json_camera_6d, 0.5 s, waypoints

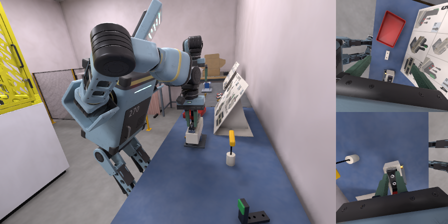R 105 51 662, 11 93 35, -94 -2 34, 20. L 172 -201 931, 10 93 34, 94 2 -33, 110. Base. Camera 430, -10 -93 -35
{"right": {"position": [0.105, 0.051, 0.662], "rotation": [-0.328, 0.365, -0.871, -0.939, -0.021, 0.345], "gripper": 0.020}, "left": {"position": [0.172, -0.201, 0.931], "rotation": [0.319, -0.358, 0.878, 0.942, 0.022, -0.334], "gripper": 0.110}, "base": [0.000, 0.000, 0.000]}

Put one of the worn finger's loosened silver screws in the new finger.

{"right": {"position": [0.105, 0.054, 0.663], "rotation": [-0.317, 0.370, -0.873, -0.942, -0.015, 0.336], "gripper": 0.000}, "left": {"position": [0.172, -0.201, 0.931], "rotation": [0.311, -0.352, 0.883, 0.946, 0.026, -0.323], "gripper": 0.110}, "base": [0.000, 0.000, 0.000]}
